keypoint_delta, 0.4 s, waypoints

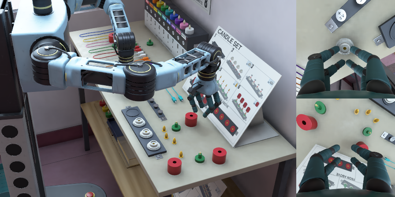R 196 905 1276, 0 100 0, -73 0 68, 25, tips 19 -21 131, 19 21 131, -19 21 131, -19 -21 131. L -86 986 1531, 0 100 0, -28 0 -96, 23, tips 19 17 131, 19 -21 131, -19 -8 127, -19 8 127. Base. Camera 1015, 0 56 83, 100 0 0

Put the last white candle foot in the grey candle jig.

R500500499503500498497500504t500500500i500501500m500500500r500499500 L506475410504500514496500486t500492497i500514496m500503499r500497499 B500500500
